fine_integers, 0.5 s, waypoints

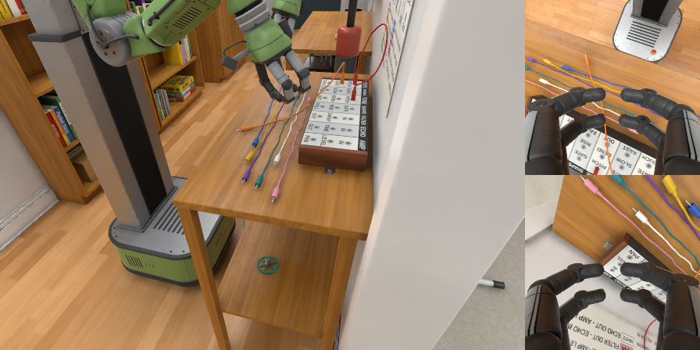R 575 -232 927, 43 4 -90, -60 76 -25, 18, tips 19 -17 130, 18 17 131, -18 17 130, -18 -17 131. L 466 39 938, -25 -28 -93, -35 92 -18, 16, tips 18 16 131, 18 -16 131, -18 -16 130, -18 16 131. Base. Camera 689 -800 1183, -25 75 -61, 96 28 -4
57512,-23233,92731,-9480,25311,-1631,1782,1866,-1694,13029,1842,1687,13055,-1842,1687,13048,-1842,-1678,13068,46632,3891,93794,4671,-27787,3395,1621,1842,1628,13076,1842,-1592,13057,-1842,-1585,13034,-1842,1610,13060,0,0,0

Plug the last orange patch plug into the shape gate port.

57515,-23245,92716,-9485,25309,-1619,1768,1866,-1753,13027,1842,1726,13066,-1842,1726,13061,-1842,-1744,13071,43091,-7164,94209,6374,-21834,3719,1629,1842,1639,13076,1842,-1601,13050,-1842,-1646,13050,-1842,1647,13074,-2,-5,-1
